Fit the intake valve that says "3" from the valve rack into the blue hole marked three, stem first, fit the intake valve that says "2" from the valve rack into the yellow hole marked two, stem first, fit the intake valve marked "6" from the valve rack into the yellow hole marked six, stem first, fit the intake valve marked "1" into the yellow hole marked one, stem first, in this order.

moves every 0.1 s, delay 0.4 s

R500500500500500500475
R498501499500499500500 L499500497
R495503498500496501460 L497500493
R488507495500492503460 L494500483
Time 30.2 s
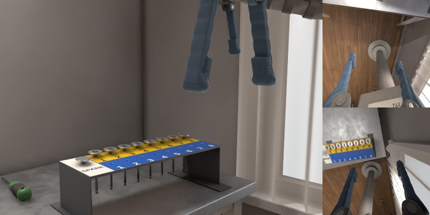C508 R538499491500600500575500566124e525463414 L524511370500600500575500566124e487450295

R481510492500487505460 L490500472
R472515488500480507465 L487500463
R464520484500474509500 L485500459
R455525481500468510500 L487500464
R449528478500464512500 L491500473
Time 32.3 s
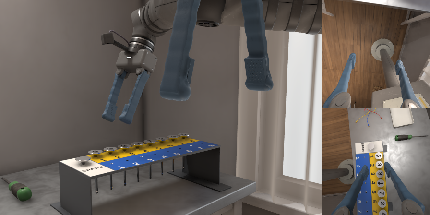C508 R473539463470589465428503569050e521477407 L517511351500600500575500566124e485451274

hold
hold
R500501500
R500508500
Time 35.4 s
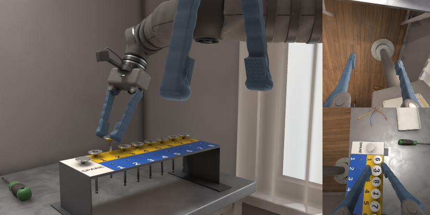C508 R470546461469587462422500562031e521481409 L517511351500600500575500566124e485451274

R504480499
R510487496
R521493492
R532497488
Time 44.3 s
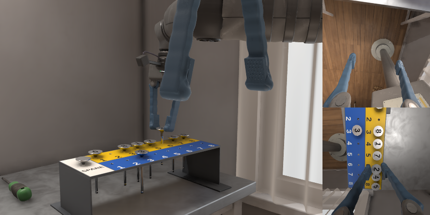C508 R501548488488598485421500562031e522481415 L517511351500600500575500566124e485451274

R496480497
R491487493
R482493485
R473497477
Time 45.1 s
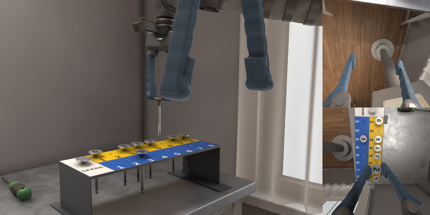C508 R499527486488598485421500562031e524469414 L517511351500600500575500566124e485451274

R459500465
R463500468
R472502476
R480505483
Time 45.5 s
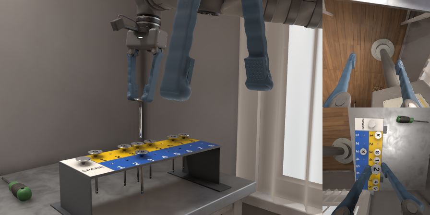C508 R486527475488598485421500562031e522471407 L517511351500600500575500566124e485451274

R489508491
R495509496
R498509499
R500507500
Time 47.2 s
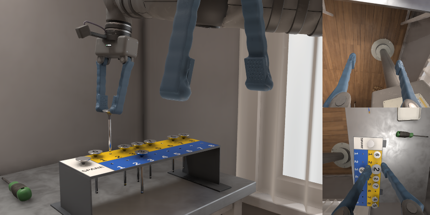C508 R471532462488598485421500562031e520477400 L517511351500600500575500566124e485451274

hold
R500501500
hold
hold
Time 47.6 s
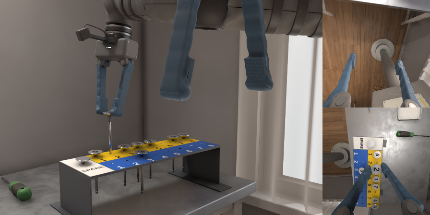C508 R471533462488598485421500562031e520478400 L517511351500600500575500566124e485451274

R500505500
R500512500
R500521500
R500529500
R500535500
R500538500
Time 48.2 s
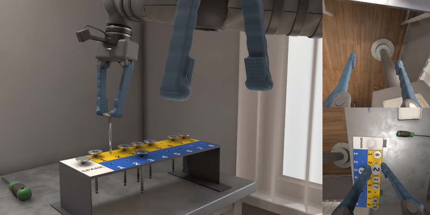C508 R471534462488598485421500562031e520478400 L517511351500600500575500566124e485451274

R500535500
R500529500
R500521500
R500514500500501500519
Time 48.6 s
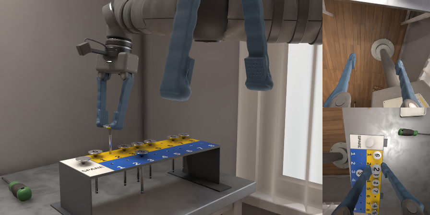C508 R471543462488598485421500562031e520484400 L517511351500600500575500566124e485451274

hold
hold
hold
hold
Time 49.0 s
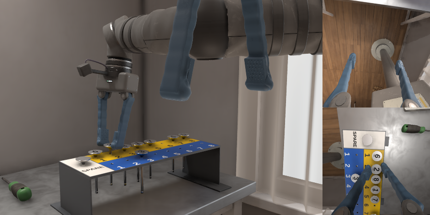C508 R471553462488598485421500562031e520490400 L517511351500600500575500566124e485451274

hold
hold
hold
R500492500
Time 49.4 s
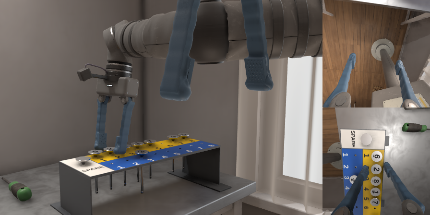C508 R471555462488598485422500562050e520491400 L517511351500600500575500566124e485451274

R500484500
R497478498
R493480494
R485486488
R479494483
R480503483500499500500
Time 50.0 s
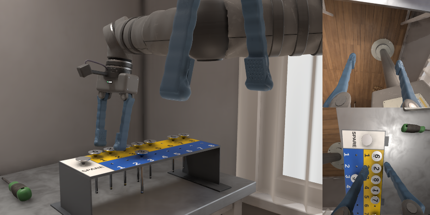C508 R471553462488598485422500562050e520490399 L517511351500600500575500566124e485451274

R485509487
R492509492
hold
R498501499
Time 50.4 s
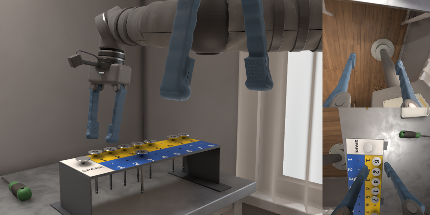C508 R466548458488598485422500562050e520487399 L517511351500600500575500566124e485451274

hold
hold
hold
R500506500e500499498
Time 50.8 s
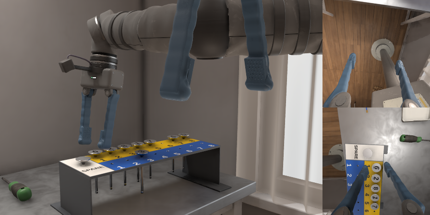C508 R463550455488598485421500562050e520489398 L517511351500600500575500566124e485451274

R501511500
R501514500
R500512500
R500508500
hold
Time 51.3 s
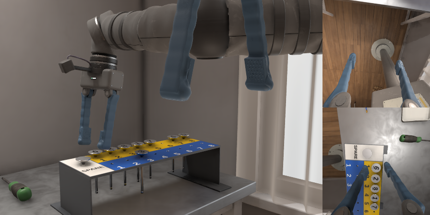C508 R463550456488598485421500562050e520489398 L517511351500600500575500566124e485451274

hold
R500500500500500500460
R500500500500500500460
R500500500500500500460
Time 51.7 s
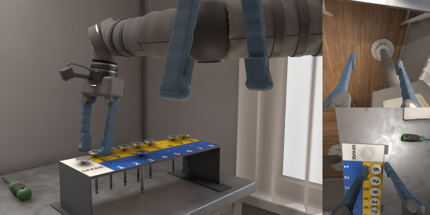C508 R463555455488598485421500562050e520491398 L517511351500600500575500566124e485451274

hold
R500500500501500500468
hold
hold
hold
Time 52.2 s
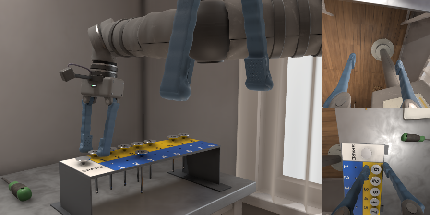C508 R463555455488598485421500562032e520491398 L517511351500600500575500566124e485451274

hold
hold
hold
R500495500
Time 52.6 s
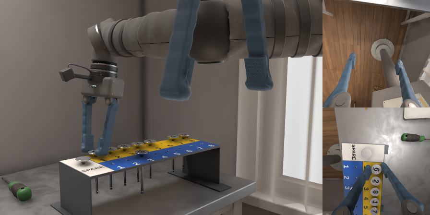C508 R463555455488598485421500562031e520491398 L517511351500600500575500566124e485451274

R500489500
R500479500
R500471500
R500462500
R500458501
R500457500
R500460500
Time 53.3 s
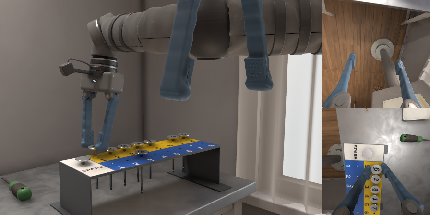C508 R463551455488598486421500562031e520489397 L517511351500600500575500566124e485451274

R500466500499500500500
R500473500
R505481504
R511486509
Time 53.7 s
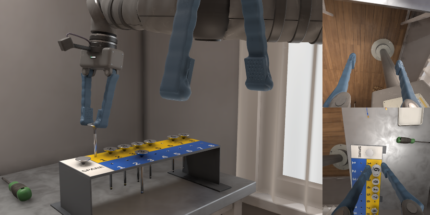C508 R463539456488598486421499562031e520482398 L517511351500600500575500566124e485451274

R523493519
R534497529
R544499538
R550500543
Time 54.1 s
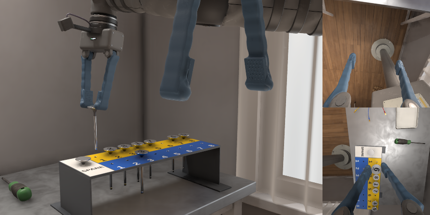C508 R463528456488598485421500562031e520476399 L517511351500600500575500566124e485451274

R553500545
R554500546e506486525
R552500543
R547500539
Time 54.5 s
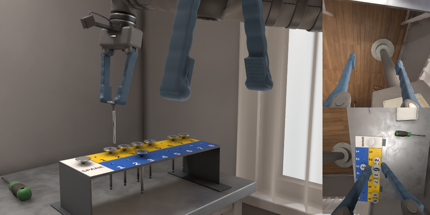C508 R475527466487598485421499562031e521474401 L517511351500600500575500566124e485451274

R536502530
R525504521
R513508511
R506509505
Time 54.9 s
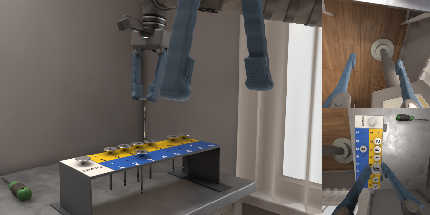C508 R491527479487598485421500562031e522470409 L517511351500600500575500566124e485451274

R502509501
R500507500
R500505500
hold
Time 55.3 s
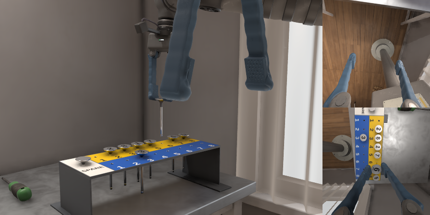C508 R501528487488598485421500562031e524468415 L517511351500600500575500566124e485451274

hold
hold
R499501500
R499502501
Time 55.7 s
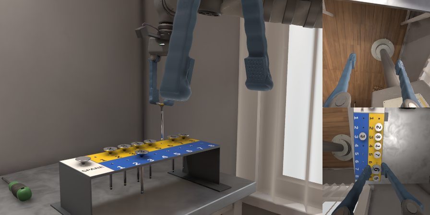C508 R501531488488598485421500562031e524470415 L517511351500600500575500566124e485451274

R499503501
R500504501
R500504500
R500504500
R500505500
R500505500
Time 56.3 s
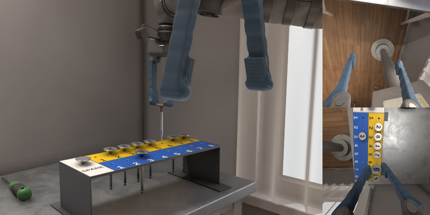C508 R501532488488598485421500562031e524471416 L517511351500600500575500566124e485451274

hold
hold
hold
hold
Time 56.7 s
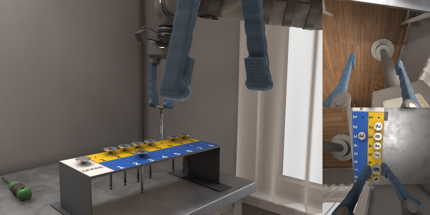C508 R501533488488598485421500562031e524472416 L517511351500600500575500566124e485451274

R500505500
R500512499501500501500
R501522499
R500529499
R500535499501500500500
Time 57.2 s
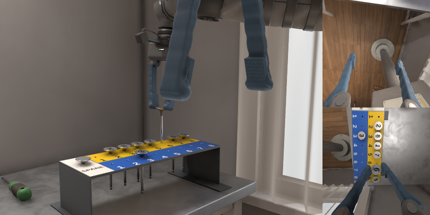C508 R501534488488598485421500562031e523473416 L517511351500600500575500566124e485451274

R500537500
R500535500
R500530500
R500521500
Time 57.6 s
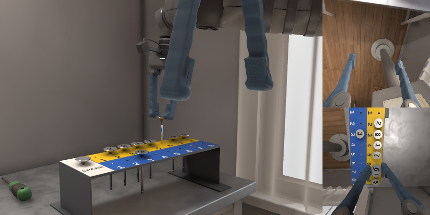C508 R501541488487598486421499562031e523477415 L517511351500600500575500566124e485451274

R500513500500500500519
R500507500
hold
hold
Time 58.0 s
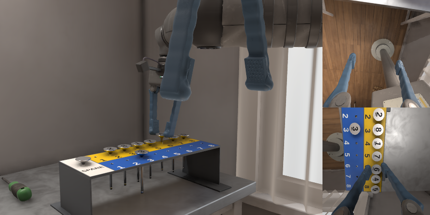C508 R501553488487598486421499562031e522485414 L517511351500600500575500566124e485451274

hold
hold
hold
hold
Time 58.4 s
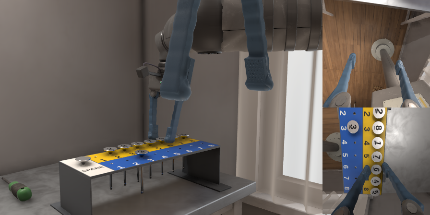C508 R501555488487598486421499562048e522487414 L517511351500600500575500566124e485451274

R500491500
R500483499
R497478497
R492481493
R482487485
R473493478
R468498473499500499500
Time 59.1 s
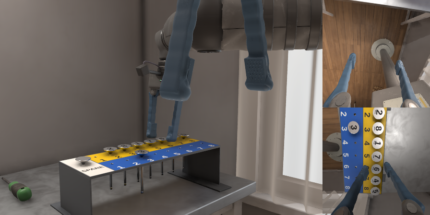C508 R501553488487598486421499562050e522486414 L517511351500600500575500566124e485451274

R468501473e497501484
R473505478
R481509484
R490508491
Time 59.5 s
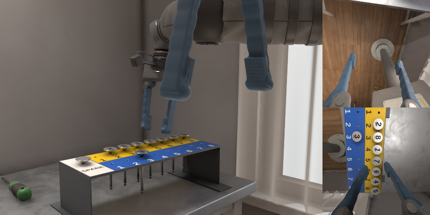C508 R496548483487598486421499562050e521483411 L517511351500600500575500566124e485451274

R495505496
hold
hold
hold
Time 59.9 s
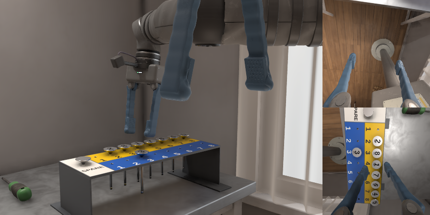C508 R487548476488598486421500562050e521484406 L517511351500600500575500566124e485451274

R501507500
R501512500
R501515500
R501512500
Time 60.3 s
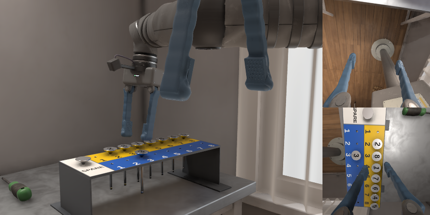C508 R485550475488598485421500562050e520485405 L517511351500600500575500566124e485451274

R500508500
hold
hold
R500500500500500500460
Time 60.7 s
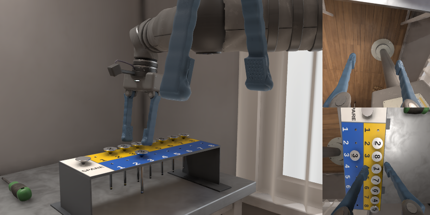C508 R486554475488598485421500562050e520487405 L517511351500600500575500566124e485451274

R500500500500500500460
R500500500500500500460
hold
R500500500500500500460
hold
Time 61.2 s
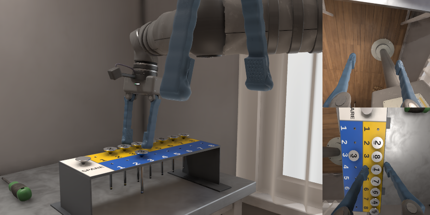C508 R486555475488598485421500562050e520489405 L517511351500600500575500566124e485451274

hold
hold
R500495500
R500489500
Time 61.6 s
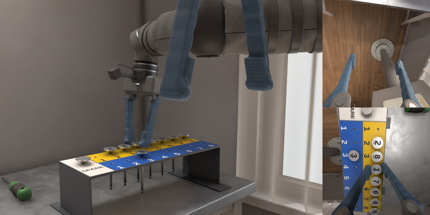C508 R486555475488598485421500562031e520489405 L517511351500600500575500566124e485451274

R500479500
R501470500
R500462501
R500458500
R500457501
R500460500
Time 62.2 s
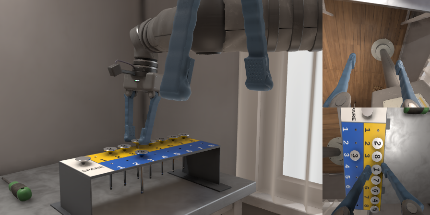C508 R486552475488598485421500562031e520487405 L517511351500600500575500566124e485451274

R500466500
R500473499
R496480497
R491487493
